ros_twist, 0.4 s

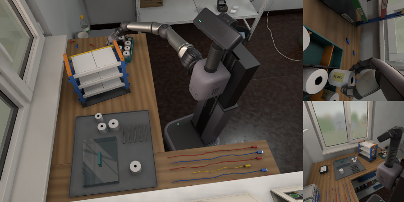R 441 -680 100, 16 -48 -87, 95 32 0, 35, tips 13 15 104, 20 62 105, 5 63 105, -8 35 47. Base. Camera 619 578 1207, -20 -50 -84, -93 37 0

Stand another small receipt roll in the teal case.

twist: {linear: {x: 0.000, y: 0.000, z: -0.026}, angular: {x: 0.00, y: 0.00, z: 0.00}}
gripper: {position: 0.020}
thumb: {thumb_x: 0.000, thumb_y: 0.000, thumb_z: 0.000}
index: {index_x: 0.000, index_y: 0.000, index_z: 0.000}
middle: {middle_x: 0.000, middle_y: 0.000, middle_z: 0.000}
ring: {ring_x: 0.000, ring_y: 0.000, ring_z: 0.000}
cmd_vel: {linear: {x: 0.000, y: 0.000}, angular: {z: 0.000}}
